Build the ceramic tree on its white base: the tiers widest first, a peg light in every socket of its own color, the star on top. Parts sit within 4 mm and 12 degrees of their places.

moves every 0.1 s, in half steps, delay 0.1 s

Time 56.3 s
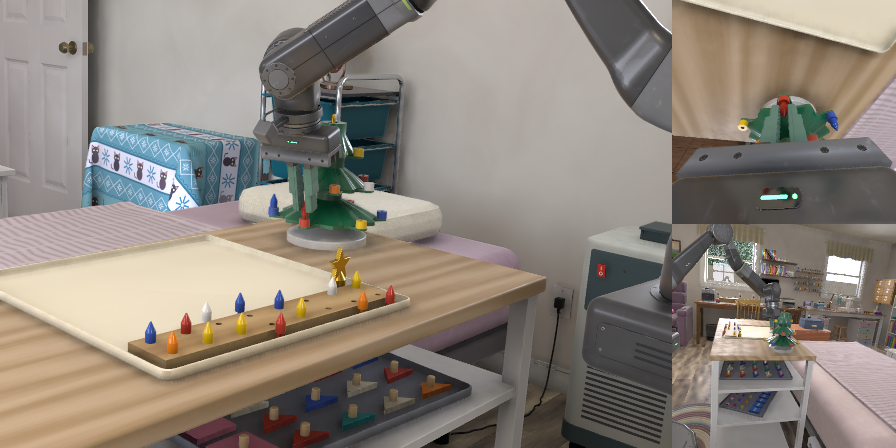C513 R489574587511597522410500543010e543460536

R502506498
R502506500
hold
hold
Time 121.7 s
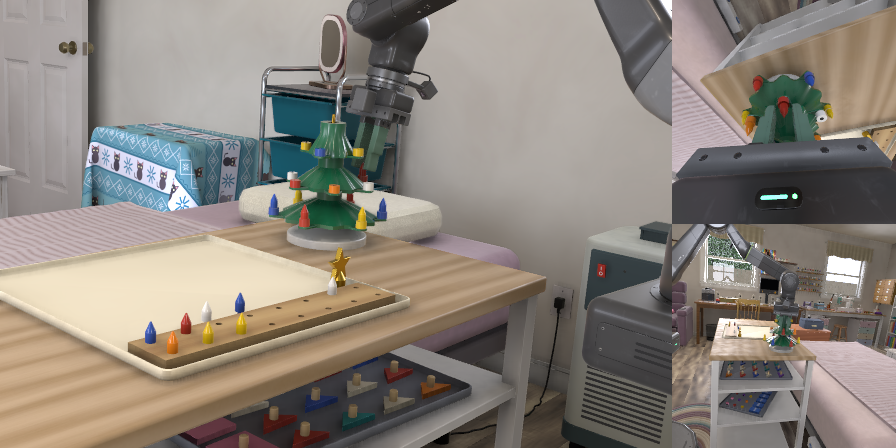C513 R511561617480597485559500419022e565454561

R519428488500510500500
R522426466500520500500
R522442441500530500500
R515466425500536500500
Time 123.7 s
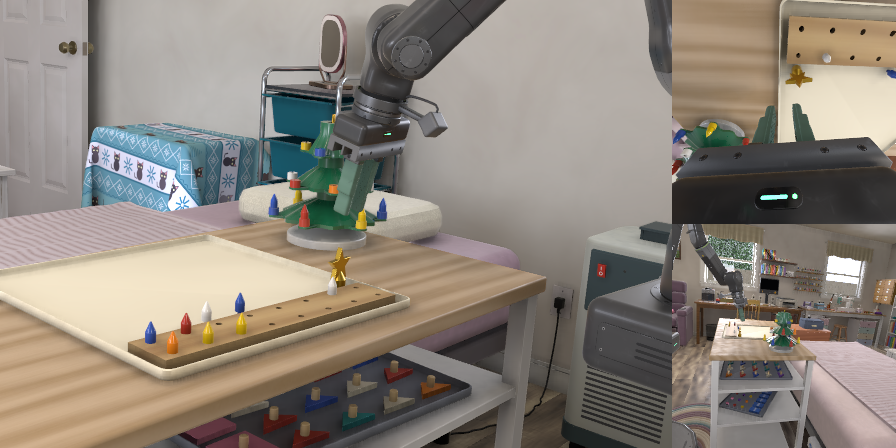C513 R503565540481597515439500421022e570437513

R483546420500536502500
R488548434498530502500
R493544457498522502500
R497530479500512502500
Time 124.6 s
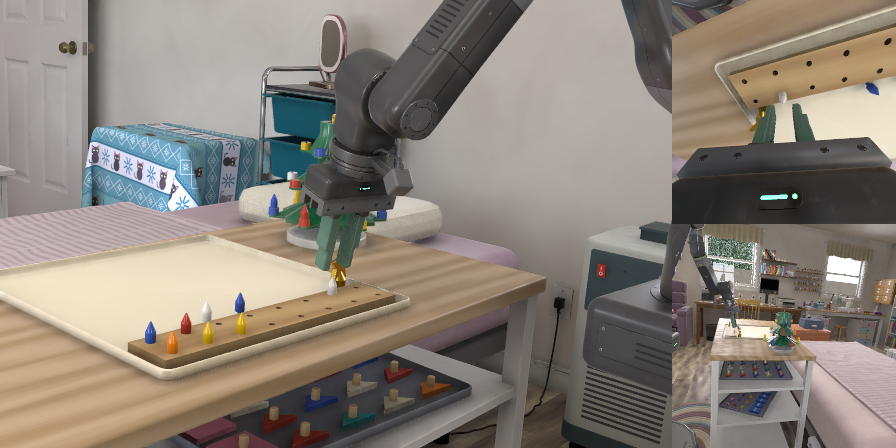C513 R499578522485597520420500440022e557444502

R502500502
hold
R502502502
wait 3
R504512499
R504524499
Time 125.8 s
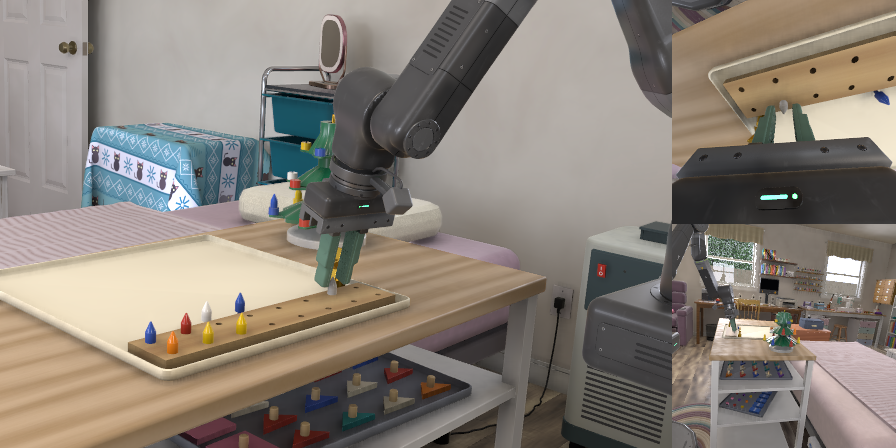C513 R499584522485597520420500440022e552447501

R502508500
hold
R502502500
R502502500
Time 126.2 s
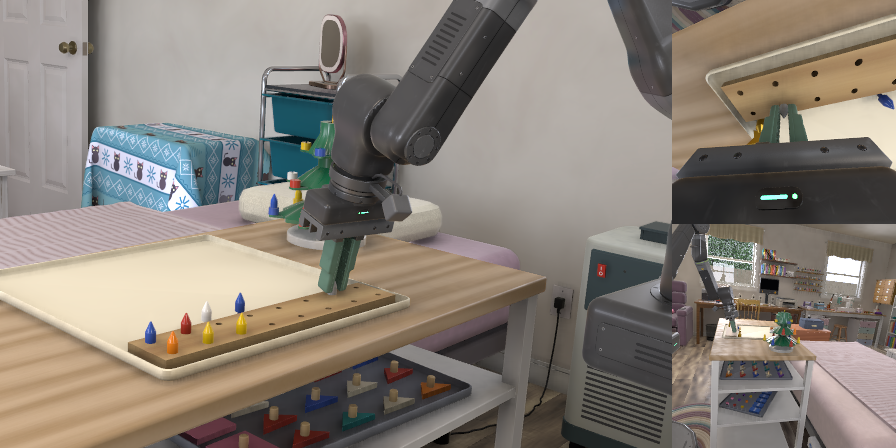C513 R499585522485597520420500440010e551448501

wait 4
R502484500
R502462502
R505438513500498500500
R508424527500496500500
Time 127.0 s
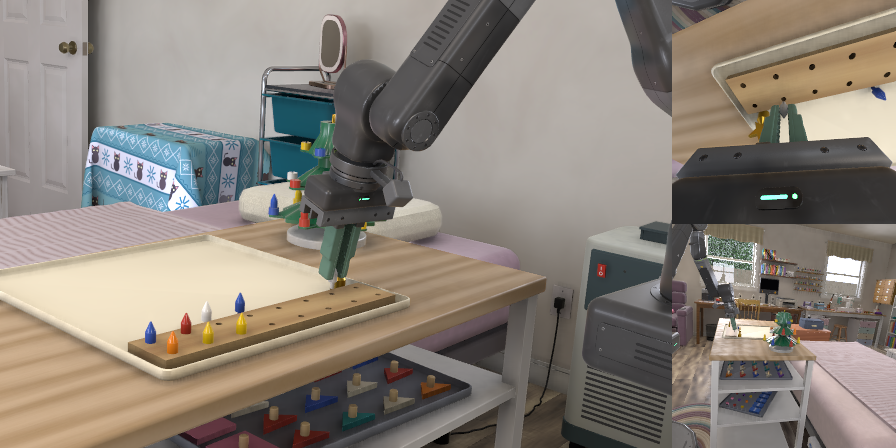C513 R499579523485597520420500440010e554446502

R514424548500492500500
R517434568500486500500
R520448583500484500500
R521460589500484500500
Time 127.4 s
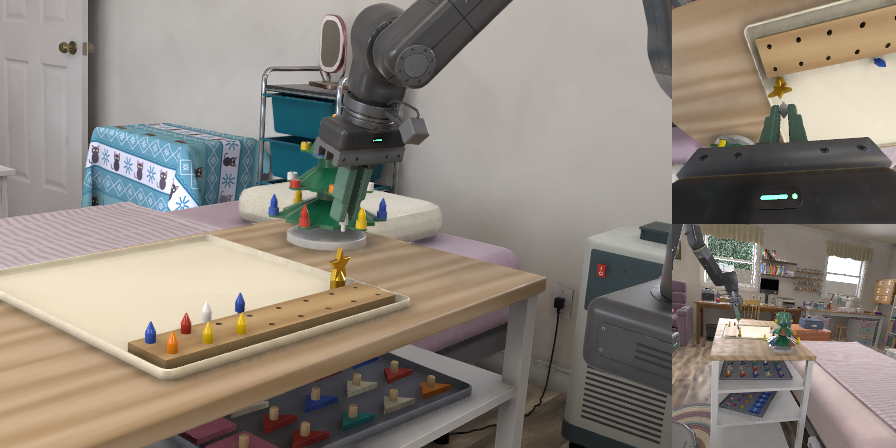C513 R502563535483597518425500434010e568437508

R522470591500482498500
R524476594500482498500
R523480596502482500500
R525484598502480500500
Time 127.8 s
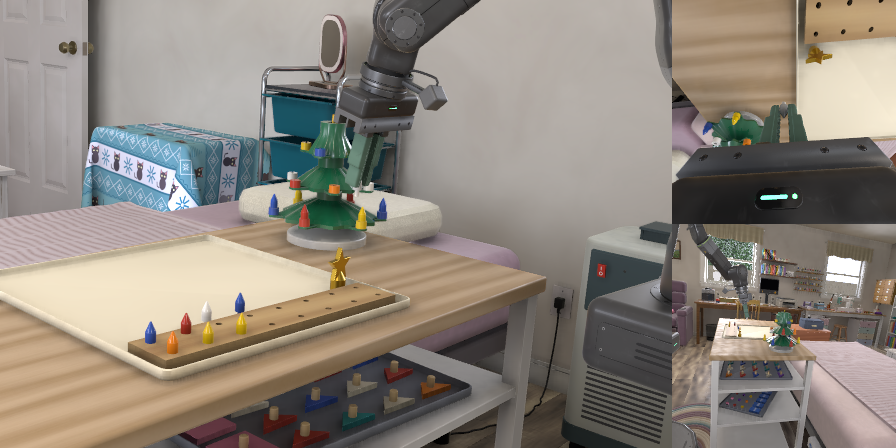C513 R507556555481597516434500424010e575434517

R525484596500480500500
R523484596500482500500
R521488597502482500500
R521490597502480498500
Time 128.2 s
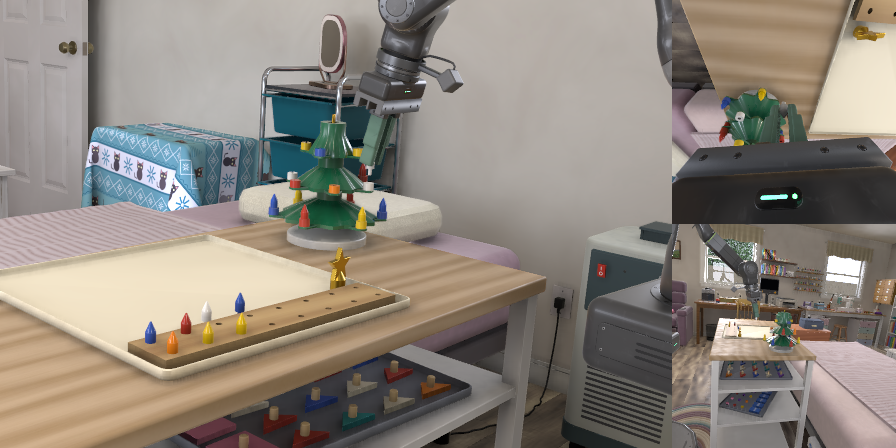C513 R512553577479597513446499416010e578434526

R518496594500482498500
R513504587500484500500
R506514565502488500500
R500520537502492500500
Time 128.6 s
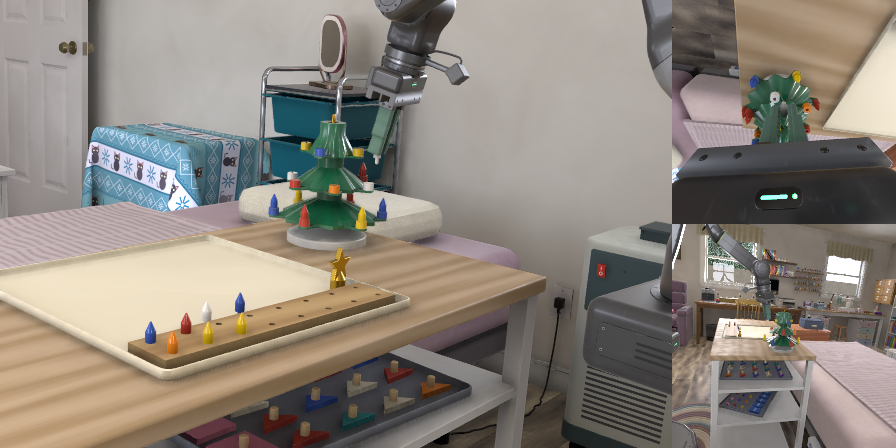C513 R515552597478597510458499409010e577437537

R499514514
hold
R500500500
hold
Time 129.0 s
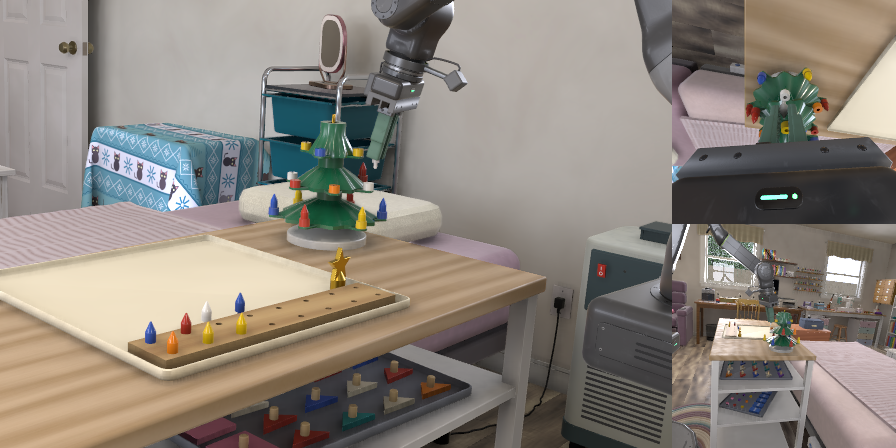C513 R514555601477597510460500408010e574439540

R500504500
R494518499
R487532501
R489528502
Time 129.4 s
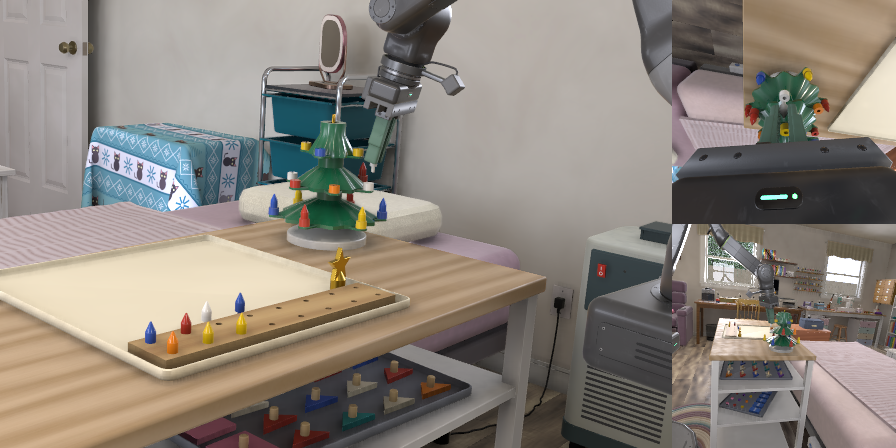C513 R513557601477597510460500408010e573440541

R498514500
R502506498
R502508498
R502508498
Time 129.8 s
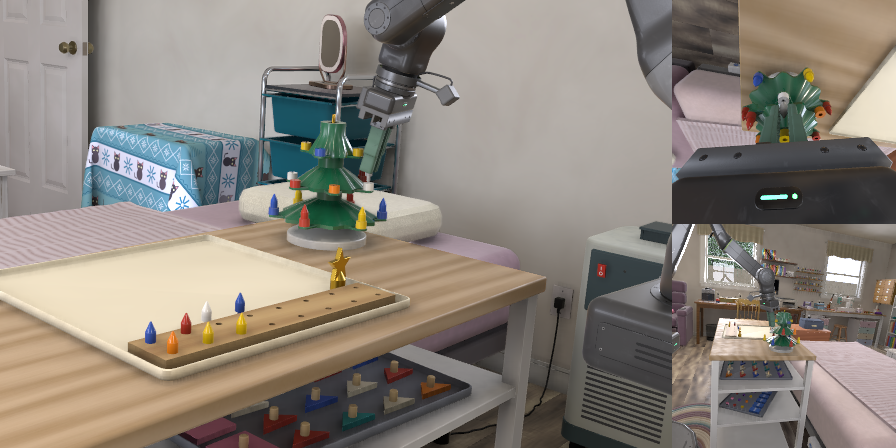C513 R512560601477597510460500408010e570442543

R502506498
R502504500
R502504500
R502506498
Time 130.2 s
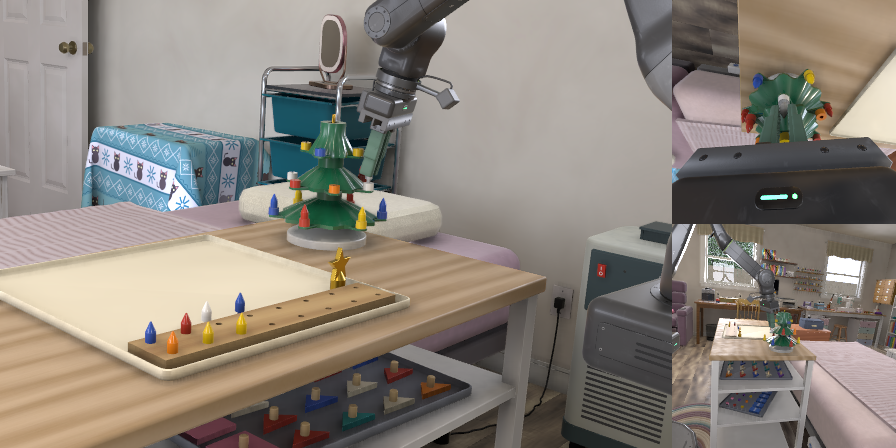C513 R512561601477597510460500408010e570442543

R500508498
R500508498
hold
R502502498
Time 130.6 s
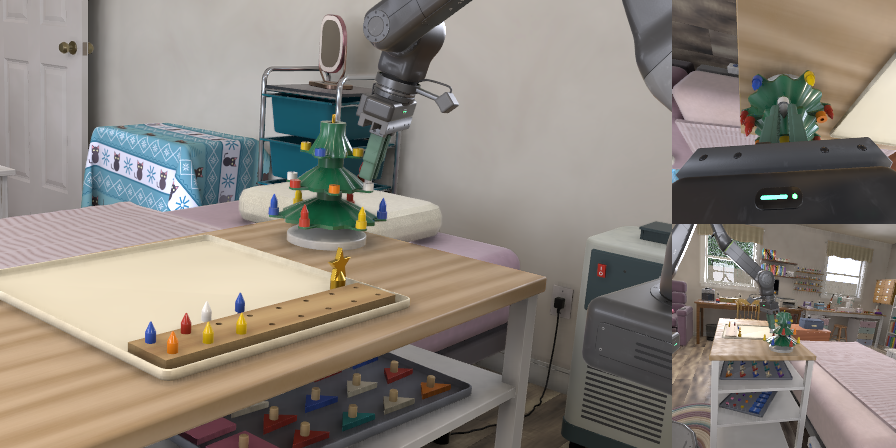C513 R512563601477597510460500408010e569443544

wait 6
R502502498500500500512
hold
hold
hold
R507494495
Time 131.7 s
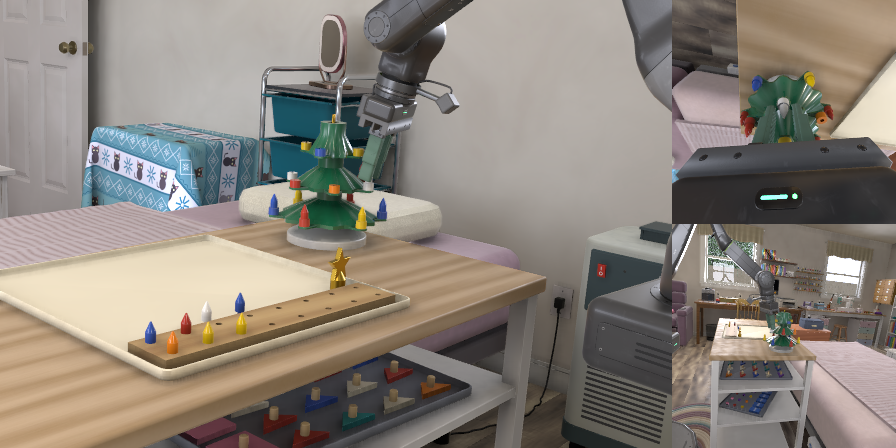C513 R512563601477597510460500408022e569443544

R521486488
R534474475500502500500
R543466456500504500500
R535468434500510500500
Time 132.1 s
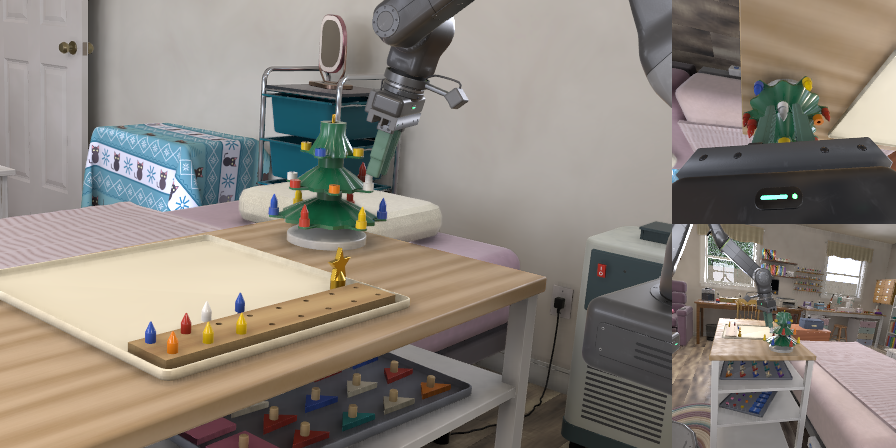C513 R516560598477597510459500409022e573440541

R516476413500516500500
R492488402500520500500
R472500397500520500500
R461508401500522500500
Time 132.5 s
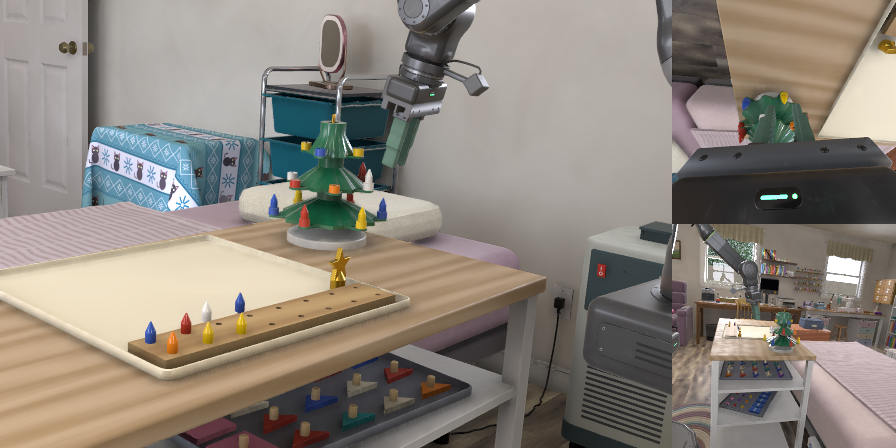C513 R520554580478597513449500414022e581433528

R456514406498522500500
R451516407498522500500
R450516406500522502500
R450516406500522502500
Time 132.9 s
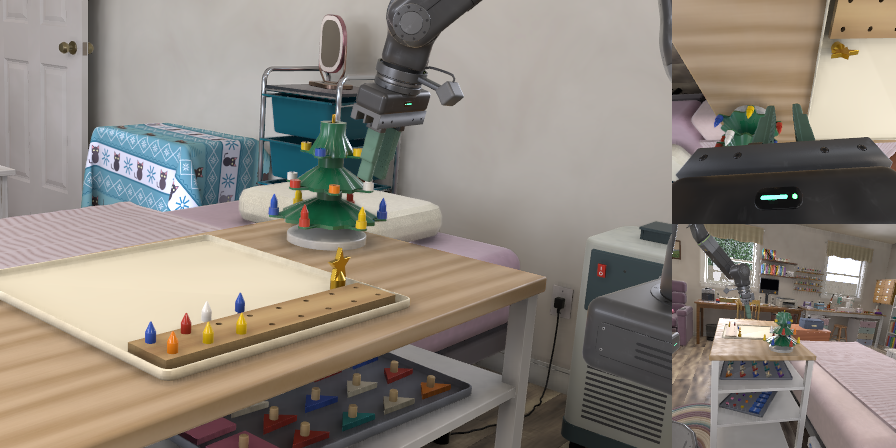C513 R510556559482597516436501423022e577434519

R451516409498522502500
R451516409498522502500
R453516407500522500500
R451516407500522500500
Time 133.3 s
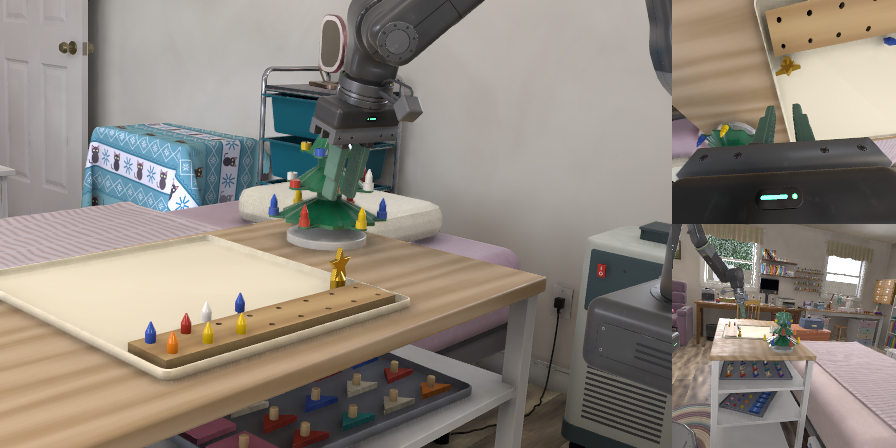C513 R499560538484597519424500435022e569437510

R451516409498522502500
R451516409498522502500
R451516409500522502500
R451516409500522500500
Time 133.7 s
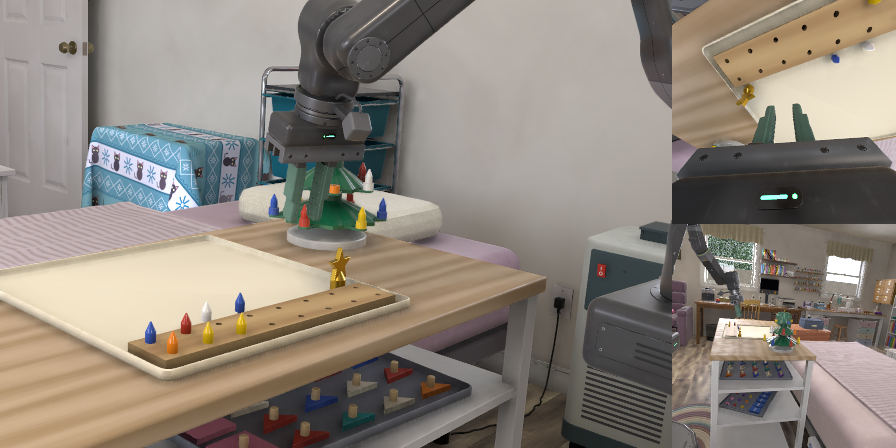C513 R487563517488597521414500449022e560442500

R453516409498522500500
R453516409498522502500
R451516409500522502500
R451516407500520500500
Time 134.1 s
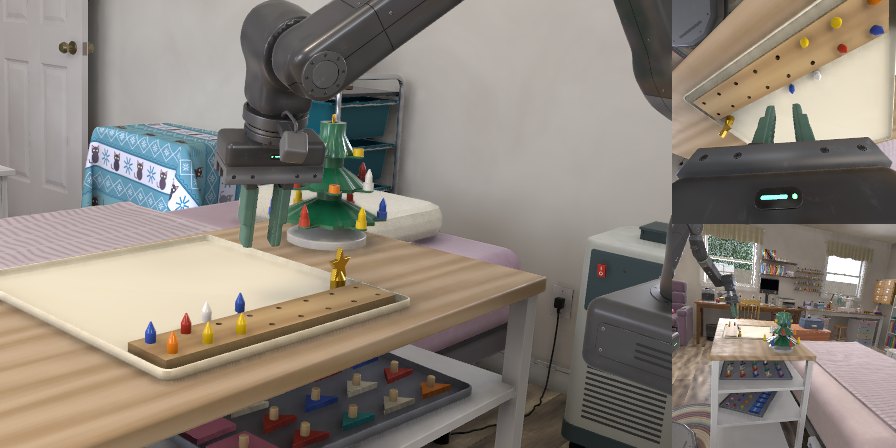C513 R476566497491597523406500465022e551450489

R453520407500520500500
R454524412500520502500
R454530416498520502500
R463532430498518500500
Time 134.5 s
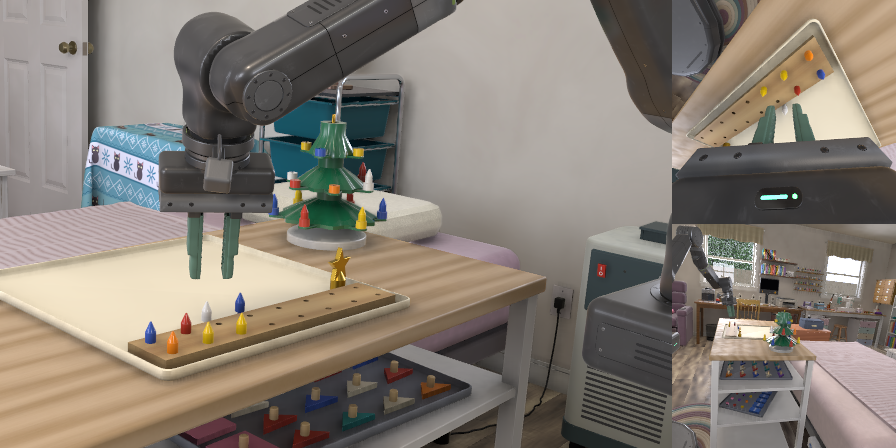C513 R465571476495597525402500480022e543462477

R477534456500510500500
R490526479500504502500
R497512493
hold
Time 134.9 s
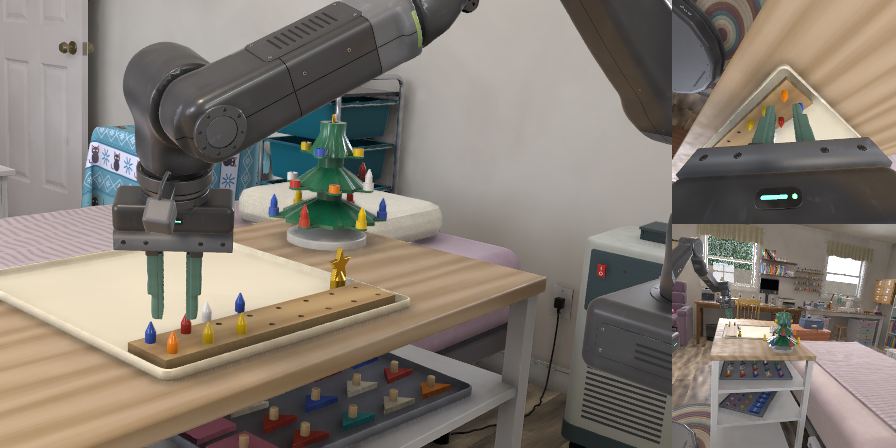C513 R459577465498597525401500489022e537472470

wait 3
R502502502
hold
R502500502
hold
hold
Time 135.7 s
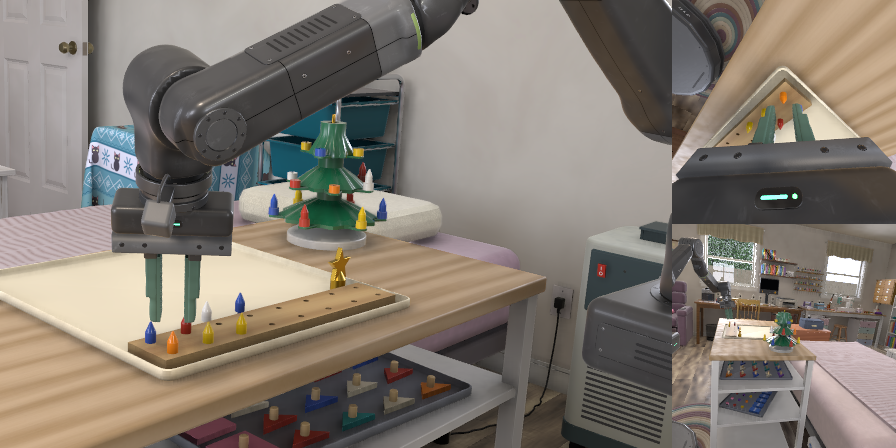C513 R459578465497597525401500489022e537473470

hold
R502512500
R502524500
R502530500
R502526500
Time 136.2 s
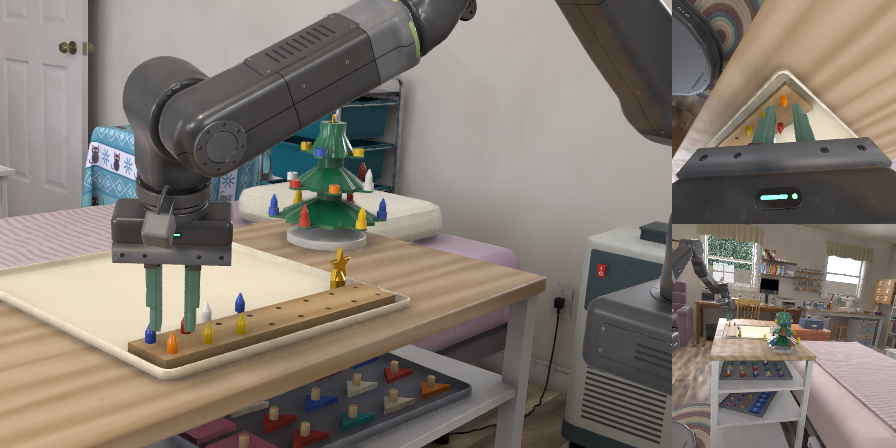C513 R459580465497597525401500489022e536474470

R502520500
R502514500500500500486
R502508500
R502504500
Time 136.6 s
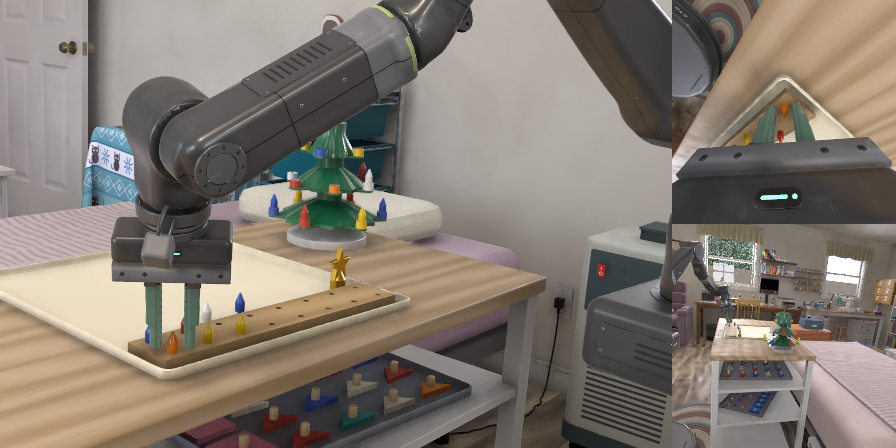C513 R459585465497597525401500489022e535476469

hold
hold
hold
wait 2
R502480502
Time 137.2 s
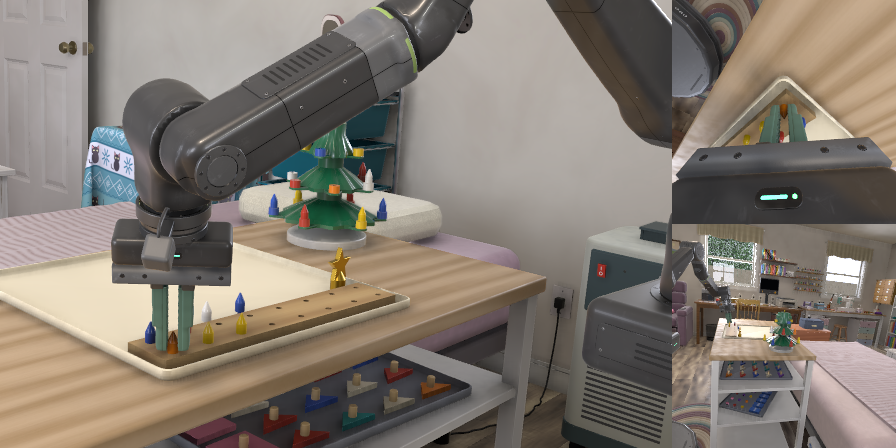C513 R459585465497597525401500489010e535476469

R503458507
R512440529
R522436558
R530444583
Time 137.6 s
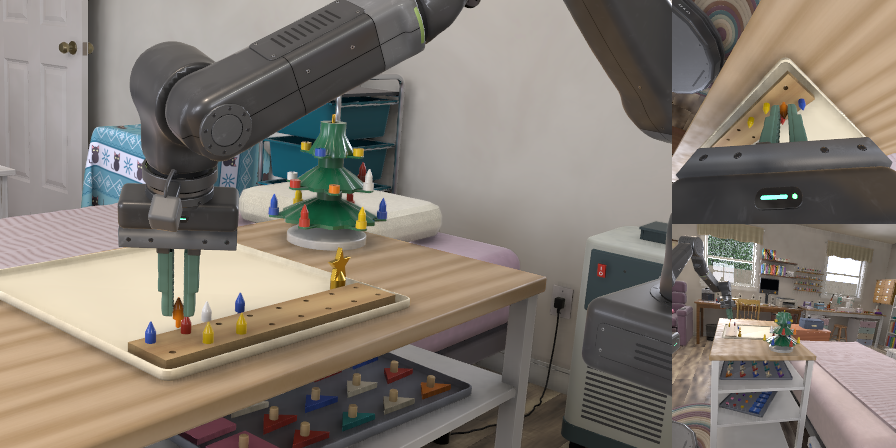C513 R461575469497597525401500489010e537471472

R534460594
R537472599
R537478601
R536482603
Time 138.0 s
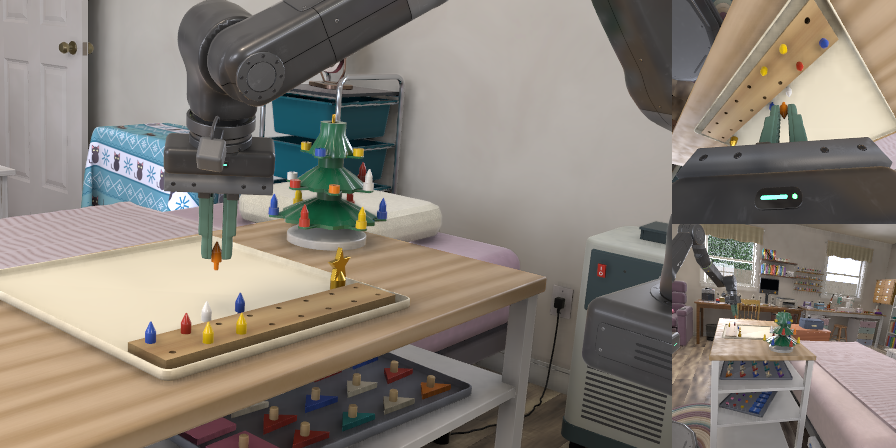C513 R468566490497597524401500489010e544458483

R536484603
R538486603
R538486603
R538484603
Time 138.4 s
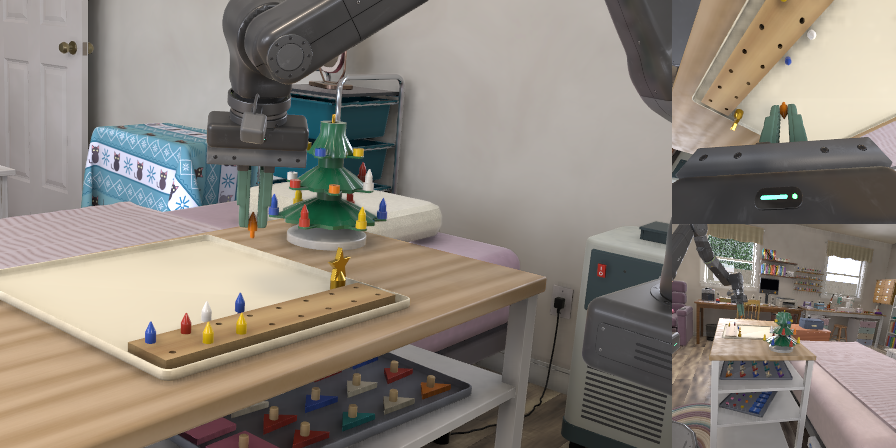C513 R476563513497597524401500489010e549450495

R537484601
R537484601
R538484603
R538486603
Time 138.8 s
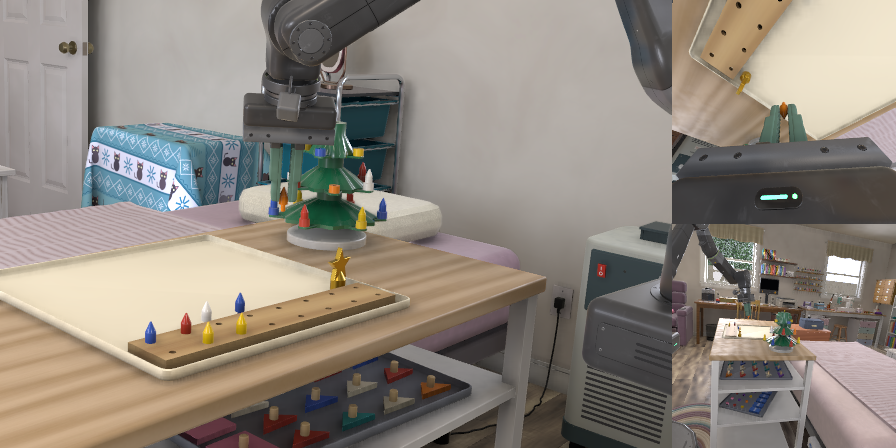C513 R483559536497597524401500489010e555445506

R537486601
R537486601
R538486603
R536488605
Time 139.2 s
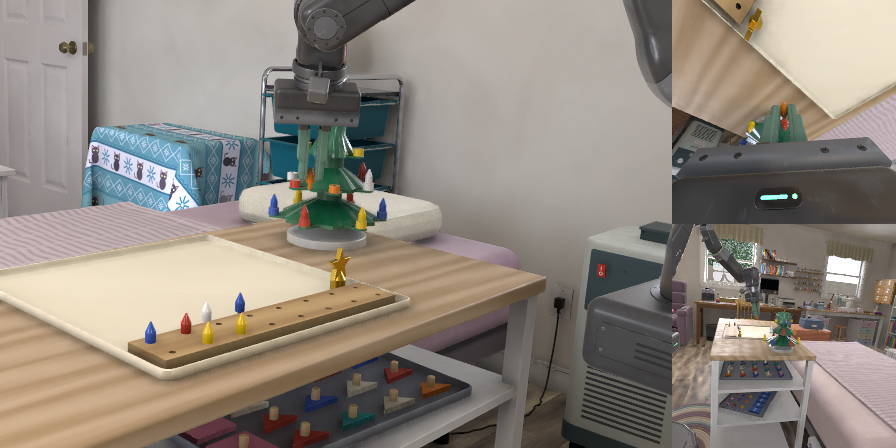C513 R491556559497597524401500489010e560442517

R534492604
R530498601
R525506596
R516512575
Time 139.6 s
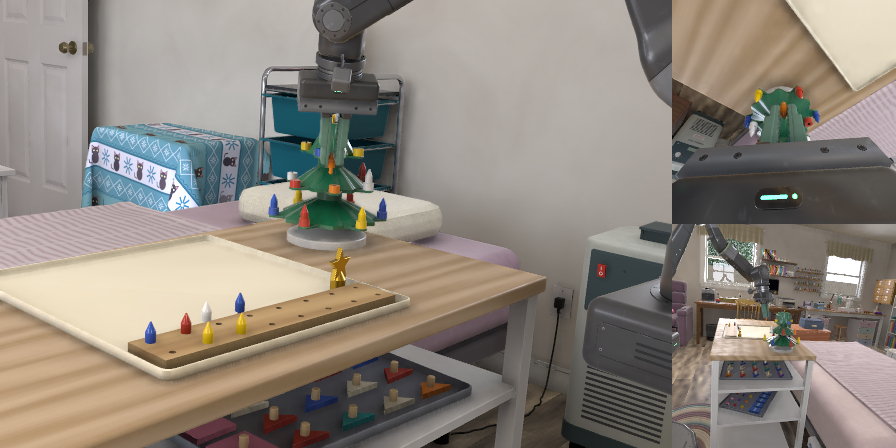C513 R497554579497597524401500489010e562442527

R509514551
R505510524
R503504507
hold
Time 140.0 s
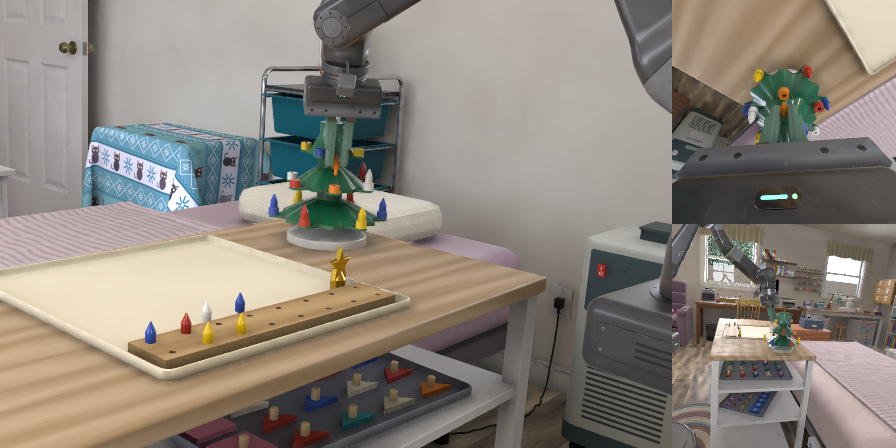C513 R499557592497597524401500489010e560445534

hold
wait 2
R503500497
hold
hold
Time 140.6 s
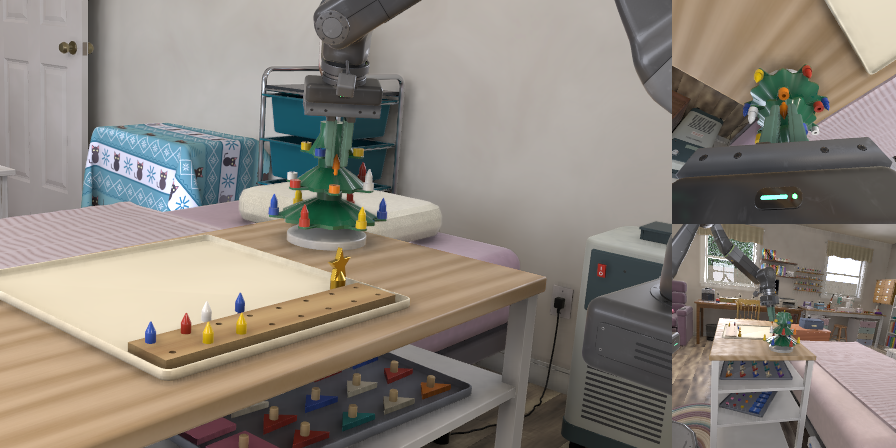C513 R499557591497597525401500489010e560445534

hold
R500514498
R500526498
R502522498
R502512498
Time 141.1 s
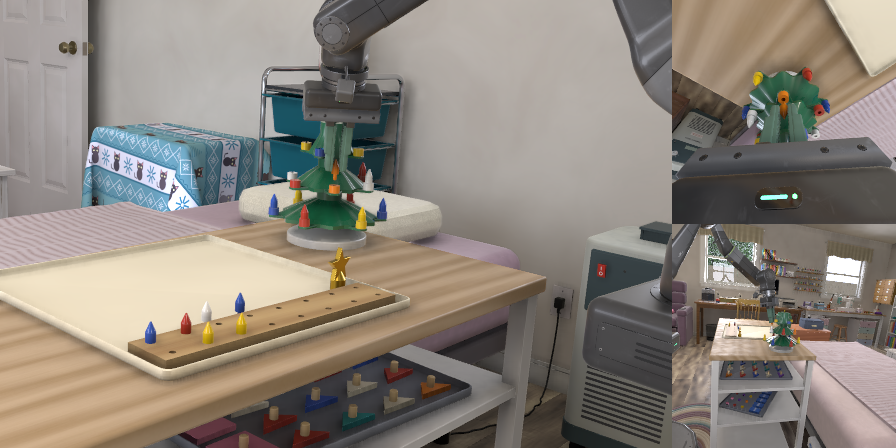C513 R499559591497597525401500489010e559446534

R502506500
R502506500
hold
R502504498
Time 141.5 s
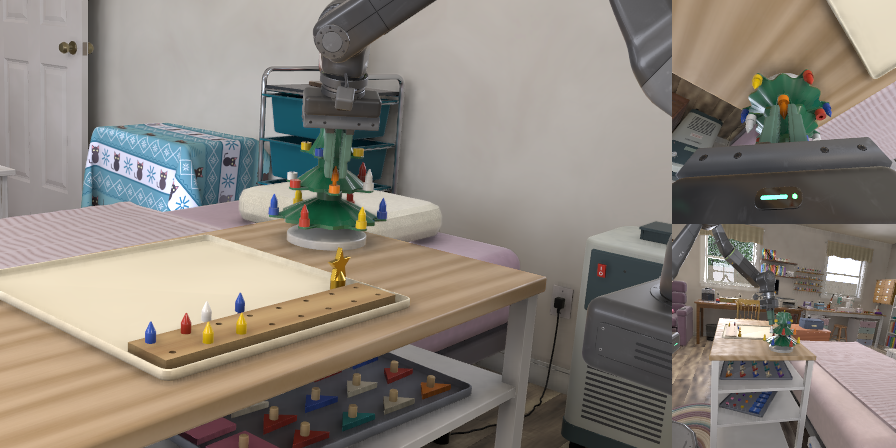C513 R499561591497597525401500489010e558447535

R502506498
R502508498
R502506500
R502506500
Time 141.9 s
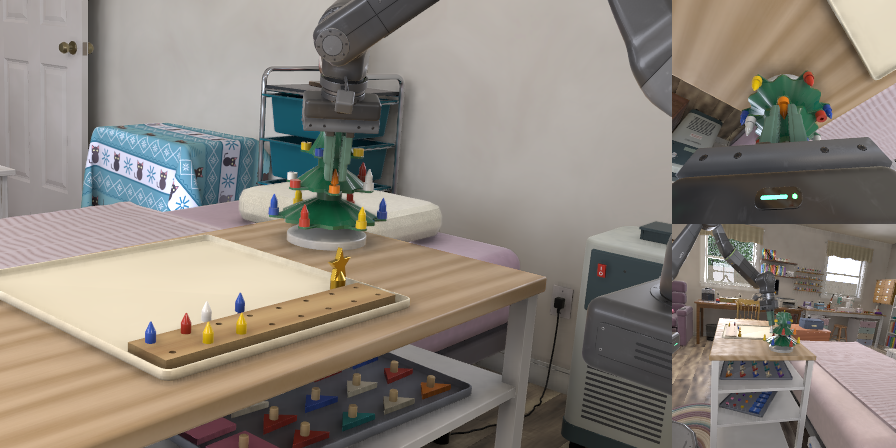C513 R499562591497597525401500489010e558447535

hold
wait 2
R502500498500500500512
hold
hold
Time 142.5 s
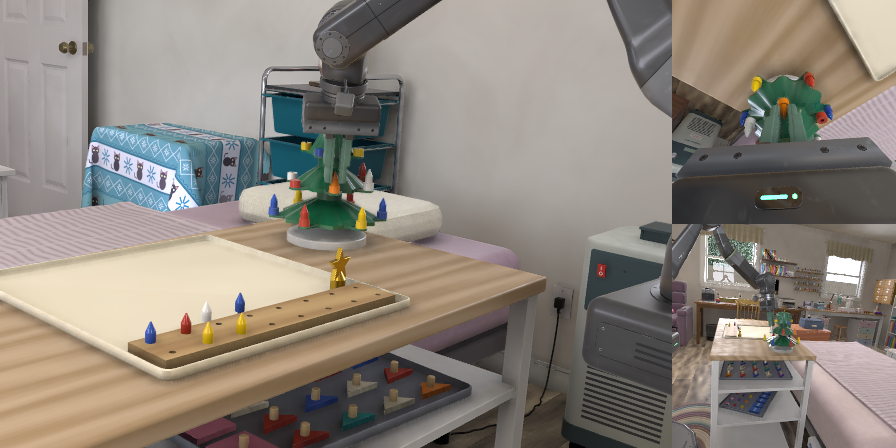C513 R499563591497597525401500489010e557447535

hold
hold
hold
R503494495
R504482482
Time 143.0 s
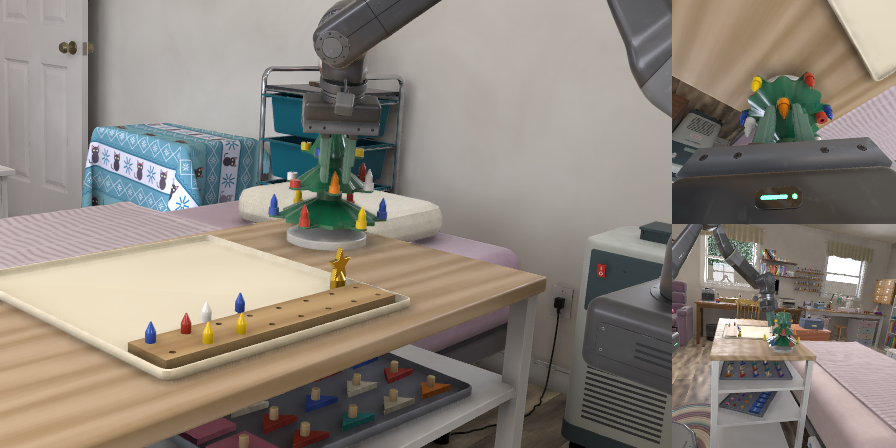C513 R499563591497597525401500489022e557447535

R500474463500504500500
R495474441500508500500
R484480425500512500500
R477490411500516500500
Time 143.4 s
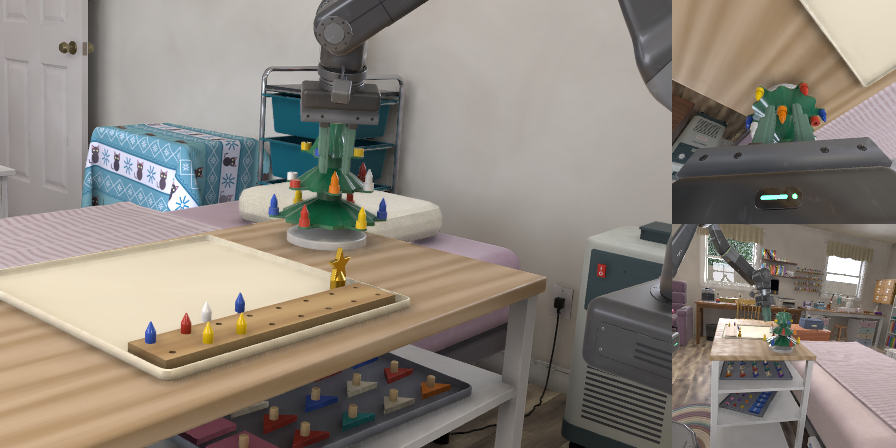C513 R499558583498597525400500492022e560444530

R471500401500520500500
R468506398500522500500
R465512400500522500500
R465516404498522502500
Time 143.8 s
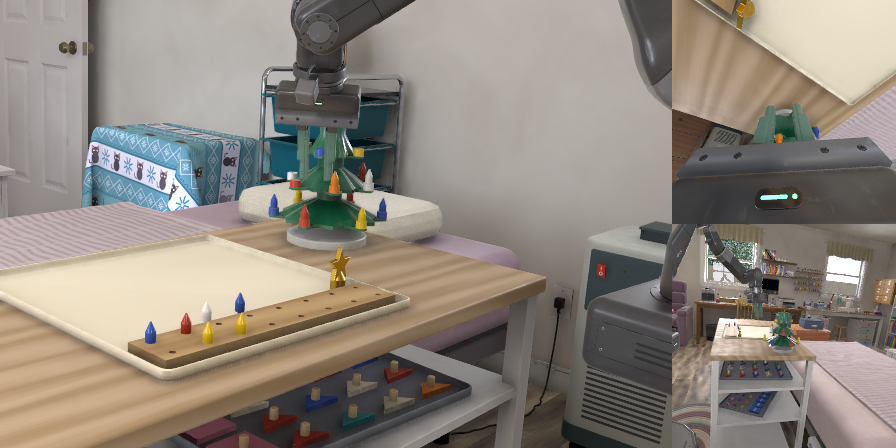C513 R491557559503597525400500509022e558444520

R465518404498522502500
R465518404500524500500
R467518402500524500500
R465518402498522502500
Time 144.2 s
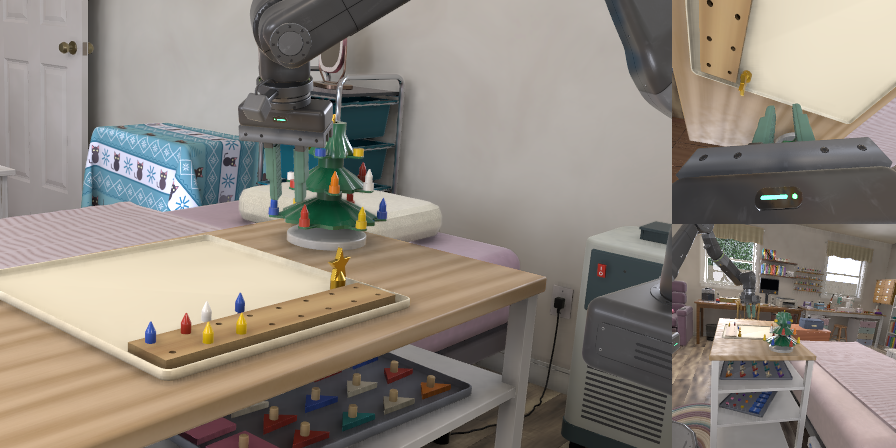C513 R483561538507597525404500527022e551448510

R465518404498522502500
R465518404500524500500
R465518402500524500500
R465518404500522500500
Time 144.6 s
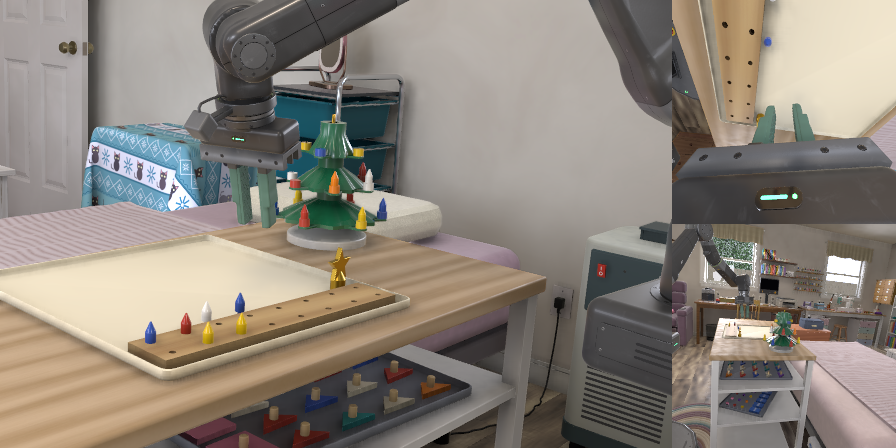C513 R475565518511597523409500542022e544454499

R465520404500522502500
R465522404498522502500
R466526406498522500500
R467532410500522500500
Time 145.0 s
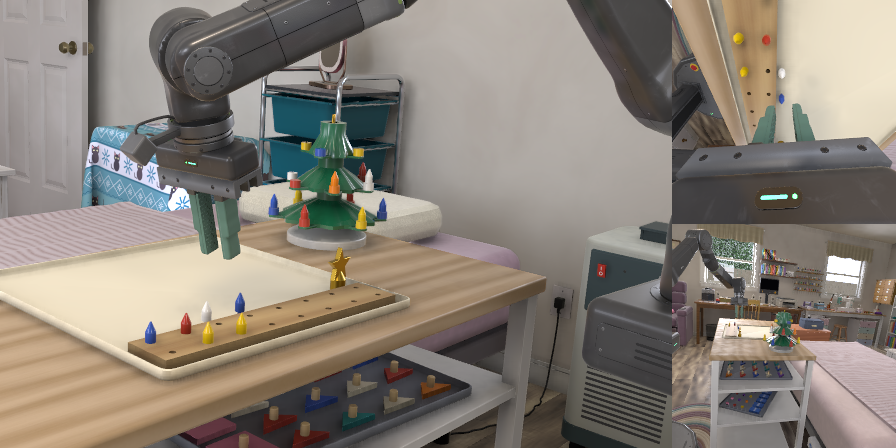C513 R466570494515597520419500559022e537464488

R474534426500518502500
R484534453500510502500
R493526478498506502500
hold
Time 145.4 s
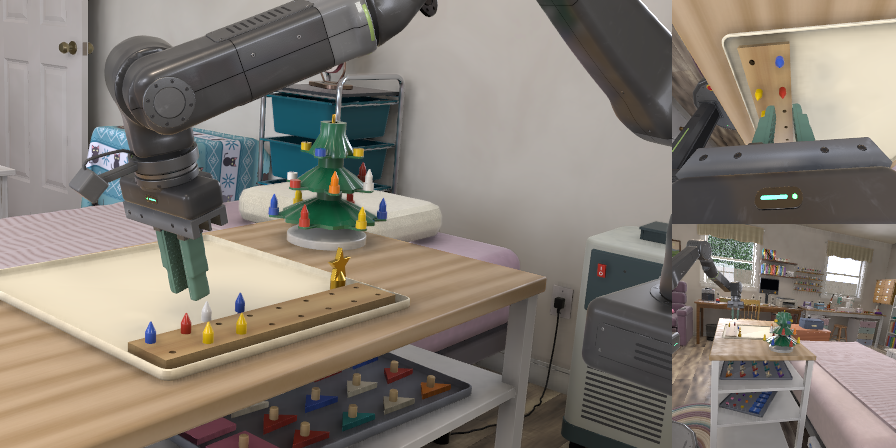C513 R461577480517597519426500567022e531474480

R502502500500500500500
hold
R502502500
hold
hold
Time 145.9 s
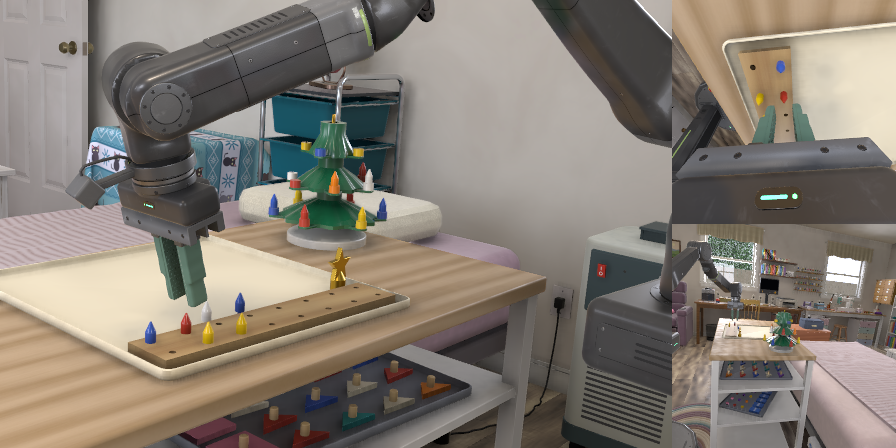C513 R461578480517597518427500568022e531476480

hold
R502500502
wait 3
R502514498
R502524498
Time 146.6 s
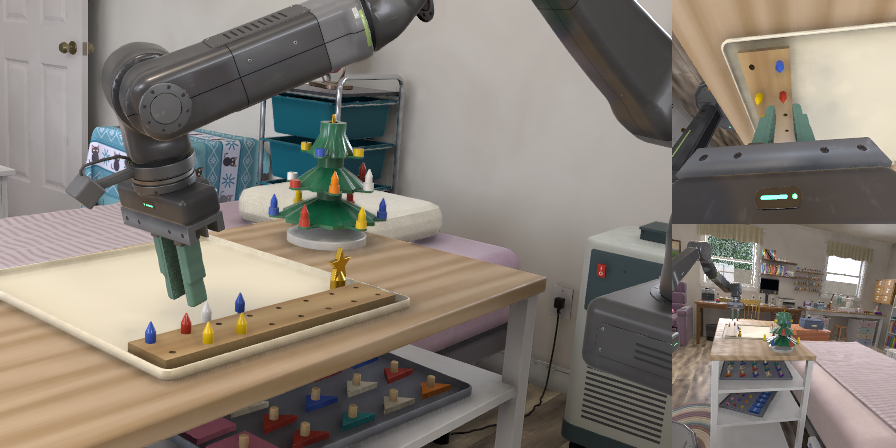C513 R461578480517597518427500568022e531476480

R502528498
R502526500
R502520500
R502514500500500500486
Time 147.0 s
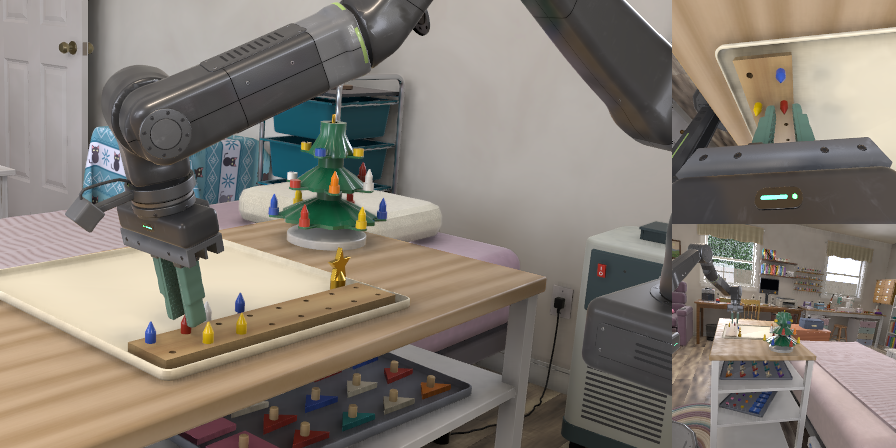C513 R461584480517597518427500568022e529478479

R502508500
R502504500
hold
hold
